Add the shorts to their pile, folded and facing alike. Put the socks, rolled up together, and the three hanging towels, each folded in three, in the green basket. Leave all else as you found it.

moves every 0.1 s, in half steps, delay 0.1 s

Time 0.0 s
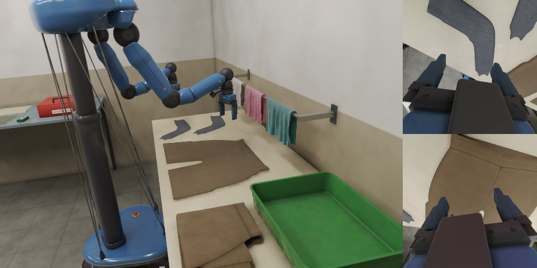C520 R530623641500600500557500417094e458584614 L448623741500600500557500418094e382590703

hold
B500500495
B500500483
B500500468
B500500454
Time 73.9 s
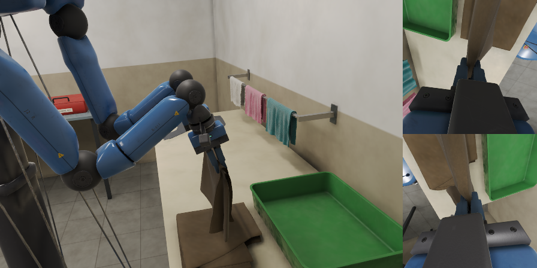C520 R510594438529595506594470519010e426573410 L501595483529596506406530481014e418578499

R548498506501500494500 L546498506501500494500
R546500504501500494500 L546500504501500494500
R542498503501500492500 L542498503501500492500
R538498505501498492500 L538496505501500492500
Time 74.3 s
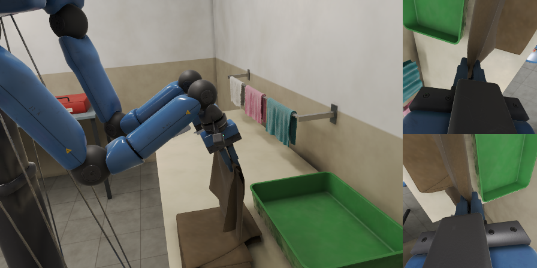C520 R521595439533594506592466519010e431571411 L512595484533594506408534481013e423576498

R536496504501498492500 L536496504501500492500
R533498506501500492500 L534498504501500492500
R533498506501500492500 L533498506501500492500
R533500506501500494500 L533498506501498492500
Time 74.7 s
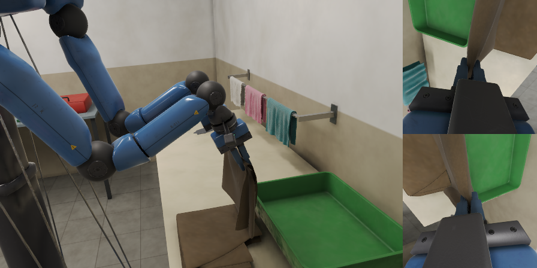C520 R529594440538592507590461519009e435569412 L519595485538592507410539482013e427575498

R535506506501500492500 L535506506503498492500
R535514506504500490500 L533516508504500490500
R528524505504500490500 L527522507502502490500
R520528503502500490500 L519528505502500490500
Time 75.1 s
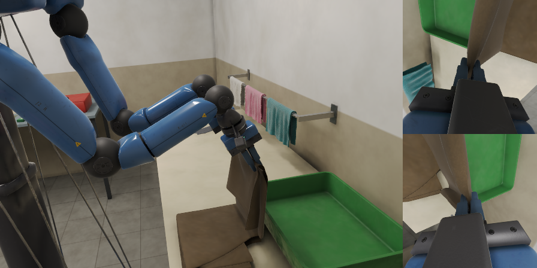C520 R536598442543590509588456518009e437567412 L527598486544590509412545482013e428574498

R510528502502500488500 L512528502502500488500
R502528502502500486500 L502528500502500486500
R496530499502500486500 L496530499502500486500
R494530499502500486500 L494530499502500486500
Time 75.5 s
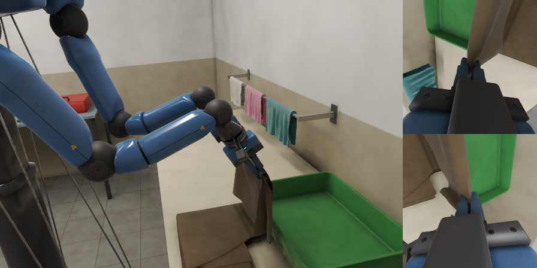C520 R538605442551585510583448517009e433570411 L529605487552585510417553483012e423576499

R490530498503500484500 L488532498502500486500
R484532497503500484500 L482532497502500486500
R477534494502500486500 L476534496504500487500
R471532493504500489500 L472532495504500487500
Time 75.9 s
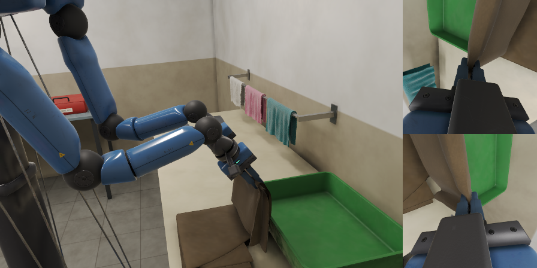C520 R535612441560579512577439516009e424574408 L525612486560579512423561484012e414578500

R478520496503500492500 L481520495
R492506499501500496500
L500500500
hold
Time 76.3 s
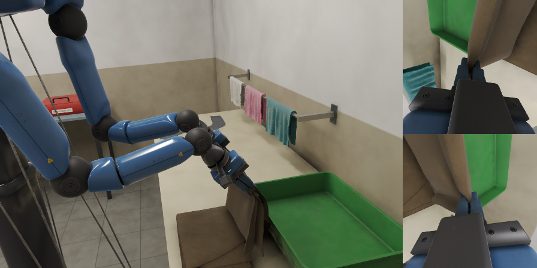C520 R532615441563576513575436515009e419576407 L523615485563577513425564485012e410579501

hold
hold
L498496500500500498500
hold
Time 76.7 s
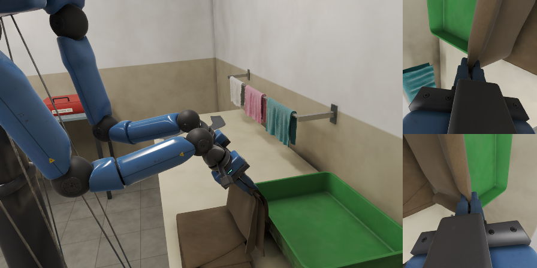C520 R532615441563577513575436515009e420576407 L523615485563577513425564485012e410579501

hold
R500498500
hold
hold
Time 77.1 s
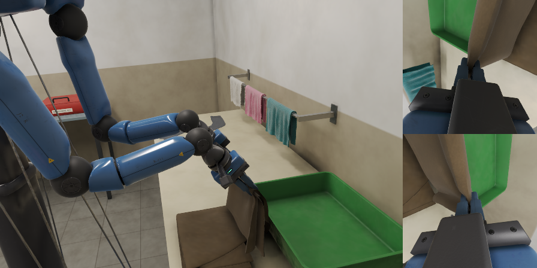C520 R532615441563577513575436515009e420576407 L523615485563577513425564485012e410579501

hold
hold
hold
hold
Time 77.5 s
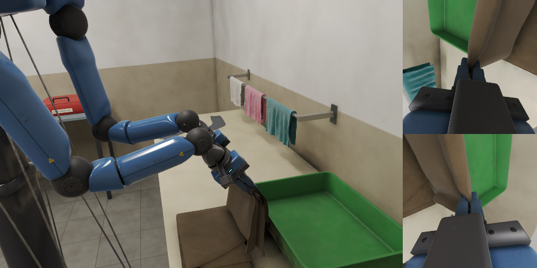C520 R532615441563577513575436515009e420576407 L523615485563577513425564485012e410579501

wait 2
R488508498500500502500 L488510498500500502500
R476518496 L476520496
R471522493500500502500 L469522493500500502500
R469518493499500504500 L469518493499500504500
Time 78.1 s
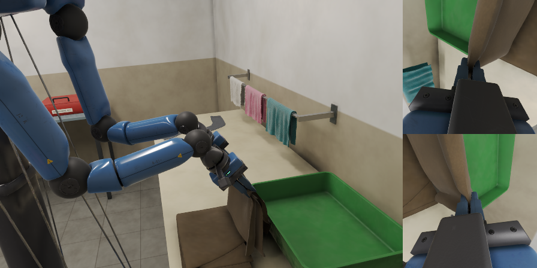C520 R529618440562577513576437516009e416577406 L520618485562577513424563484012e407580502

R469516493 L468516495
R471516493 L468516495
R469514493 L469514493
R467510492 L469510493
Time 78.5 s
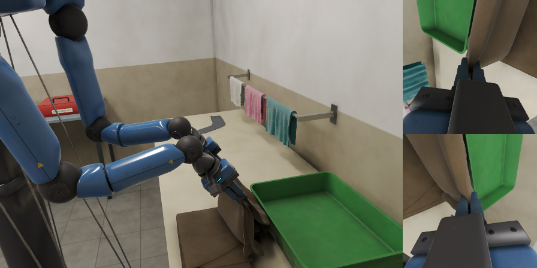C520 R522622439561579513577438516009e410578404 L513622483561578513423562484012e401580503

R467510494 L467510494500500498500
R467510494500500498500 L467510494
R467510492 L467510494
R469512493500500498500 L468512495500500498500
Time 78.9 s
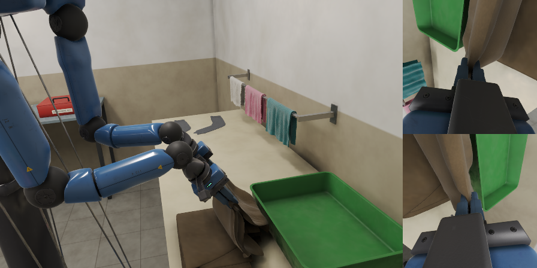C520 R515624437561578513577438516009e403580401 L506624482562578513424563484012e395580506

R471514493501500496500 L471512493
R470514495501500496500 L471514493501500496500
R472516495501500494500 L473516493501500494500
R472518495501500494500 L472518495501500494500
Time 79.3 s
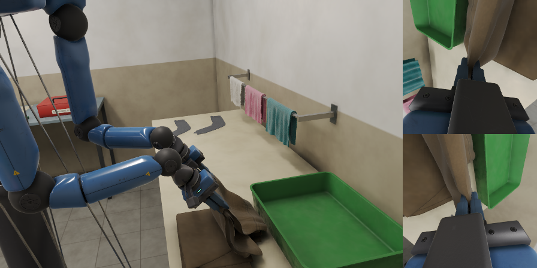C520 R508627436563577513575436515009e396580399 L499627480563576513425565484012e390580509

R475520494501500494500 L472520495501502494500
R475522494501500494500 L474522496501502494490
R475524494501500494500 L476524496501500494500
R478522496501500494500 L478522496501500494500
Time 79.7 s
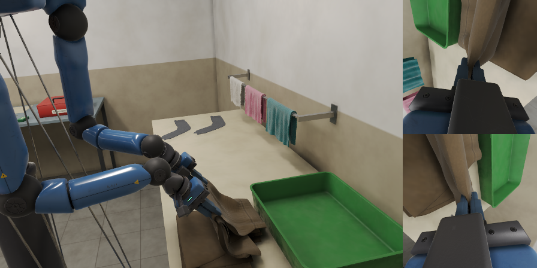C520 R503632435566574513572432515009e389580396 L493632479567573513428568485012e385579512

R486514498501500496500 L487514496501500496495
L494504499500500498495
L500500500500500500495
hold
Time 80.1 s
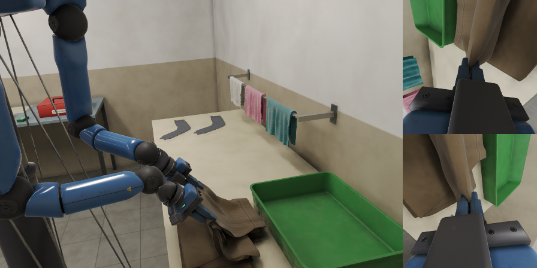C520 R500635434568572514571431514009e388580395 L491635479569571514430570486009e384579513

hold
hold
hold
hold
R490508498501500494500 L490508498501500496500
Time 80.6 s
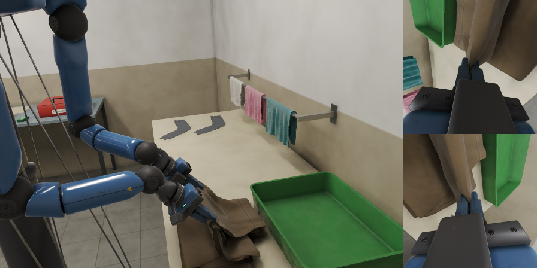C520 R500635434568572514571431514009e388580395 L491635479568572514430570486009e384579513

R482520497502500490500 L480518497501500492500
R476524496502500490500 L476522496502500490500
R477522494502500490500 L476522496502500490500
R479522494502500490500 L478524498502500490500
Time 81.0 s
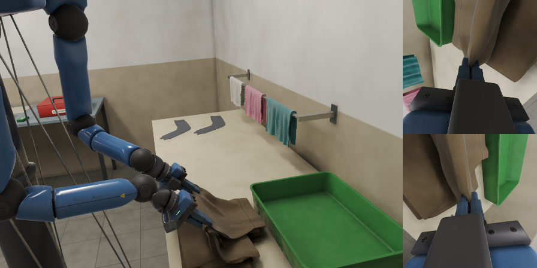C520 R496639433573567515565426513009e383580393 L487639478573567515435574486008e382579516

R478526496502498490500 L478524496502500490500
R478526496502500490500 L478524496504500490500
R479524494502500490500 L478524496504500490500
R481524495502500490500 L480524497502500490500
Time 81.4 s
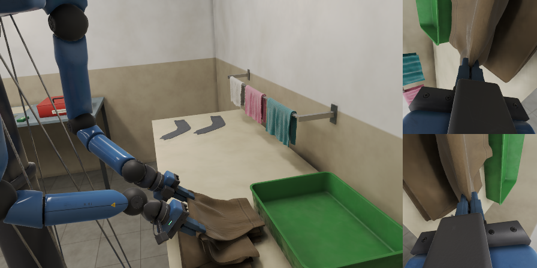C520 R491645433578561516560421513009e379579391 L482645477578561516440579488008e383578518

R481524495502500488500 L480524497502500490500
R479524494502500488500 L478524496502500490500
R479524494504500490500 L478524496502500490500
R481524495504500490500 L480524497502500490500
